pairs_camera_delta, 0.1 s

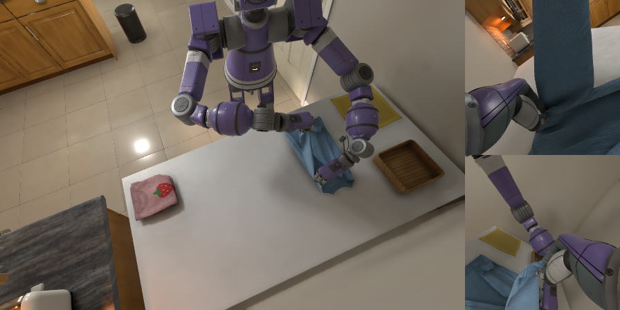R 278 -98 873, 46 35 82, 87 -37 -33, 0, tips 18 41 123, 16 57 125, 7 45 63, -11 43 56. L 388 106 1019, -4 53 85, 88 -38 28, 0, tips 16 -41 123, 17 -56 124, 7 -45 63, -10 -43 56. Base. Camera 1833, -9 -47 -88

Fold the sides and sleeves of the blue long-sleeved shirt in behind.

R: position x=+12 y=-9 z=-1 rotation rx=+0.1 ry=+0.8 rz=-1.5 thumb thumb_x=+2 thumb_y=+31 thumb_z=-17 index index_x=+6 index_y=-32 index_z=-19 middle middle_x=+0 middle_y=+0 middle_z=+1 ring ring_x=+0 ring_y=-1 ring_z=+0 | L: position x=+3 y=-1 z=+0 rotation rx=-0.5 ry=-0.4 rz=-0.3 thumb thumb_x=+4 thumb_y=-32 thumb_z=-17 index index_x=+6 index_y=+31 index_z=-18 middle middle_x=+0 middle_y=+0 middle_z=+0 ring ring_x=+0 ring_y=+0 ring_z=+0
